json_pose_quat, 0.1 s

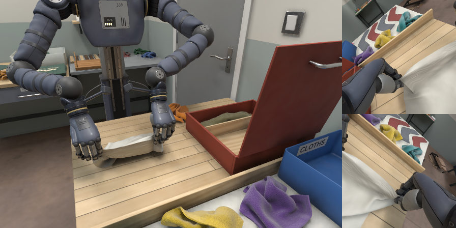R 581 -186 878, -8 8 -99, 99 11 -7, 0, tips 13 40 124, 21 47 125, 4 48 126, -12 47 121, -28 49 109. L 579 17 877, -7 -8 -99, -100 4 7, 0, tips 14 -44 125, 21 -53 126, 4 -51 125, -12 -47 122, -27 -49 110. Base. Camera 1165 -195 1304, -81 37 -46, 41 91 1
{"right": {"position": [0.581, -0.186, 0.878], "rotation": [0.055, -0.666, -0.744, -0.005], "gripper": 0.000, "thumb": [0.013, 0.040, 0.124], "index": [0.021, 0.047, 0.125], "middle": [0.004, 0.048, 0.126], "ring": [-0.012, 0.047, 0.121], "little": [-0.028, 0.049, 0.109]}, "left": {"position": [0.579, 0.017, 0.877], "rotation": [0.054, 0.693, -0.719, 0.006], "gripper": 0.000, "thumb": [0.014, -0.044, 0.125], "index": [0.021, -0.053, 0.126], "middle": [0.004, -0.051, 0.125], "ring": [-0.012, -0.047, 0.122], "little": [-0.027, -0.049, 0.110]}, "base": [0.000, 0.000, 0.000]}

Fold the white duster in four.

{"right": {"position": [0.567, -0.180, 0.889], "rotation": [0.052, -0.663, -0.747, -0.007], "thumb": [0.020, 0.074, 0.105], "index": [0.019, 0.028, 0.114], "middle": [0.005, 0.037, 0.119]}, "left": {"position": [0.565, 0.023, 0.890], "rotation": [0.050, 0.696, -0.716, 0.009], "thumb": [0.020, -0.081, 0.105], "index": [0.019, -0.029, 0.116], "middle": [0.005, -0.040, 0.119], "ring": [-0.012, -0.048, 0.122], "little": [-0.028, -0.049, 0.110]}}
